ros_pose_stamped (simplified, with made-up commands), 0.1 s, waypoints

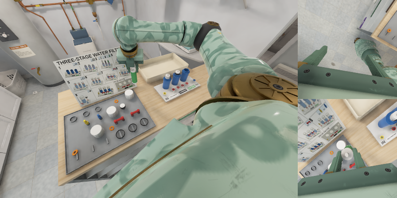R 481 -297 251, 24 -17 -95, -65 -76 -2, 31. L 318 466 334, 0 0 -100, 0 -100 0, 110. Base. Head -43 52. Camera 99 -51 576, 44 -42 -79, -69 -73 0
right_pose: {position: {x: 0.4806, y: -0.2967, z: 0.2508}, orientation: {x: 0.927, y: -0.343, z: 0.145, w: 0.041}}
right_gripper: {position: 0.0306}
left_pose: {position: {x: 0.3178, y: 0.4662, z: 0.3338}, orientation: {x: 1.000, y: 0.000, z: 0.000, w: 0.001}}
left_gripper: {position: 0.1100}
base: {forward: 0.0000, left: 0.0000, turn_left: 0.000}
head: {pan: -0.757, tilt: 0.914}

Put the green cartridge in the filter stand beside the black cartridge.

right_pose: {position: {x: 0.4514, y: -0.3730, z: 0.2685}, orientation: {x: 0.915, y: -0.375, z: 0.141, w: 0.050}}
right_gripper: {position: 0.0247}
left_pose: {position: {x: 0.3177, y: 0.4664, z: 0.3338}, orientation: {x: 1.000, y: 0.000, z: 0.000, w: 0.000}}
base: {forward: 0.0000, left: 0.0004, turn_left: 0.001}
head: {pan: -0.741, tilt: 0.915}
